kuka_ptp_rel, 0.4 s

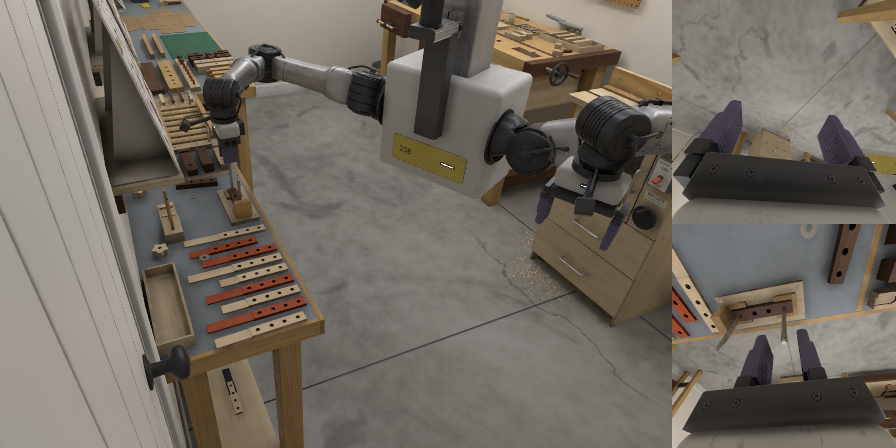R joints 109 91 -104 124 -87 95 -121, 353 -456 142, 0 0 -100, -42 -91 0, 32. L joints 10 114 12 123 122 -94 35, 322 410 316, 0 0 -100, 0 -100 0, 94. Torso joints 359. Base. Camera 1080 531 784, -62 -52 -59, -65 76 2

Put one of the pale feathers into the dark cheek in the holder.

R: PTP_REL {A1 0.23, A2 -5.24, A3 2.83, A4 -2.24, A5 2.87, A6 1.71, A7 24.12}
